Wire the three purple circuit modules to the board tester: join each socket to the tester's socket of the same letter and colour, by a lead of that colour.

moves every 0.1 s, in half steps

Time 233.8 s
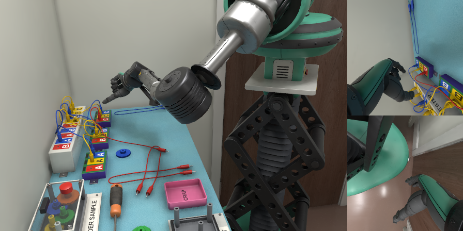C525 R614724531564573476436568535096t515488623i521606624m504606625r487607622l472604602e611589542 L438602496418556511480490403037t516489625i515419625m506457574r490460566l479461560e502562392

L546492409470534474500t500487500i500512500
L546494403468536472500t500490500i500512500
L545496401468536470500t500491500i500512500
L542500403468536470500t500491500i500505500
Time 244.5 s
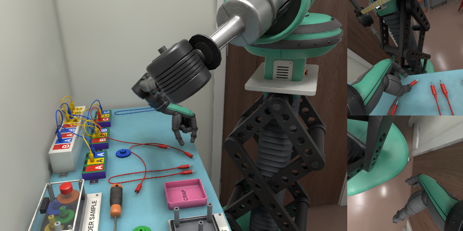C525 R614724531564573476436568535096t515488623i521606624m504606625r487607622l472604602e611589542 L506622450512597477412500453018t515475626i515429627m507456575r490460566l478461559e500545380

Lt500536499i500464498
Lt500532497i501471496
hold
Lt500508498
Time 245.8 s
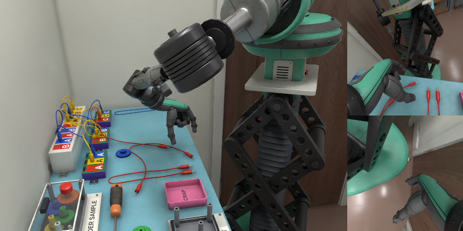C525 R614724531564573476436568535096t515488623i521606624m504606625r487607622l472604602e611589542 L503615446524596484429507430050t515498625i515409625m507456575r490460566l478461559e505536371

L486504471505448486500t500494500i500507500m500500498r500500499l501500499
L486510473505446486500t500499499i500500499m499500500r500500501l501500501
L486514475505446486500t500496500i500503500m500501500r499500500l501500500
L487518477505446486500t498501499i500497499m500500501r500500501l500500501
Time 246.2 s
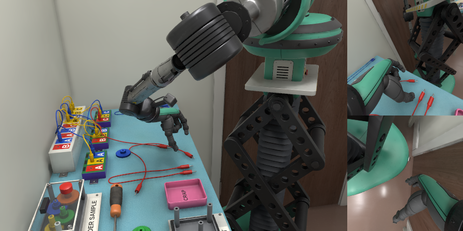C525 R614724530564573476436568535096t515488623i521606624m504606625r487607622l472604602e611589542 L500616440537593500462515409045t515495624i515413625m506456574r490460566l479461559e510529365

L491522479505446486500
L493526484505448488500
L497524488503452490500
L499520492503462490500
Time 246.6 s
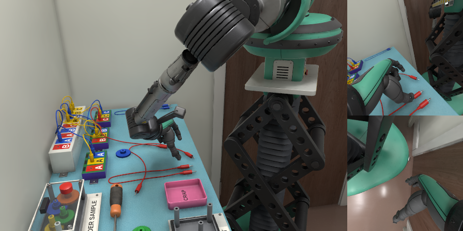C525 R614724530564573476436568535096t515488623i521606624m504606625r487607622l472604602e611589542 L499621438542589518500520402047t513495623i515411624m506456574r490460566l479461560e514524363

L498516494503470492500
L498518496502482496500
L500520498500490498500
L502514500500496500500
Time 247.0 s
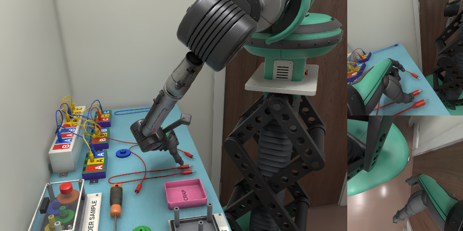C525 R614724531564573476436568535096t515488623i521606624m504606625r487607622l472604602e611589542 L499625437542587525516520403047t513495623i515411624m506456574r490460566l479461560e514525363

hold
L500500500
hold
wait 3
L500510500
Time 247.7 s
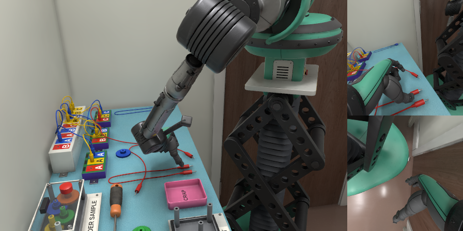C525 R614724531564573476436568535096t515488623i521606624m504606625r487607622l472604602e611589542 L499626437541587526516520403047t513495623i515411624m506456574r490460566l479461560e514525363

L500520500
L500524500
L500518502
L499510508
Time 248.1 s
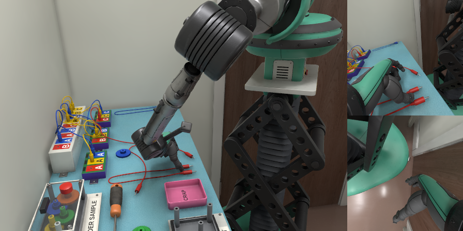C525 R614724530564573476436568535096t515488623i521606624m504606625r487607622l472604602e611589542 L498630437541587526516521404047t513495623i515411624m506456574r490460566l479461560e513529364

L497504516
L494500526t501500500
L494500530t501500500
L497500522
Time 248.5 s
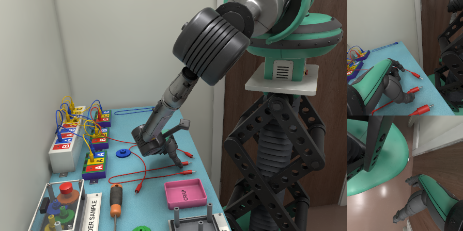C525 R614724531564573476436568535096t515488623i521606624m504606625r487607622l472604602e611589542 L498631442541587525516520403047t515496623i515411624m506456574r490460566l479461560e512531365

hold
hold
hold
hold
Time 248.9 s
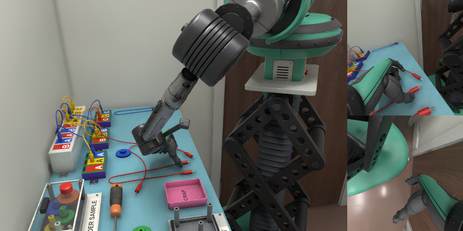C525 R614724530564573476436568535096t515488623i521606624m504606625r487607622l472604602e611589542 L498630442541587525516520403047t515496623i515411624m506456574r490460566l479461560e512532365

hold
hold
L502506494t500497496i500505492
L505510488t500495493
L505512488t499496493i500504492
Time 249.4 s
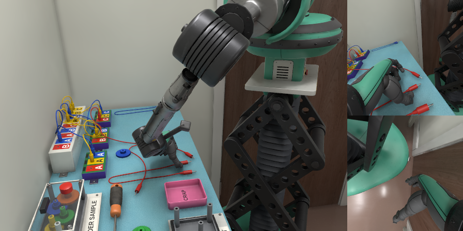C525 R614724531564573476436568535096t515488623i521606624m504606625r487607622l472604602e611589542 L498632441541588525516520403040t515492618i515416616m506456574r490460566l479461560e512532365

L505512492t499495491i500504492
L504512494496500500500t500495492i500505493
L504512494492500499500t501495492i501505494
L502510494490500497500t501495495i501504497
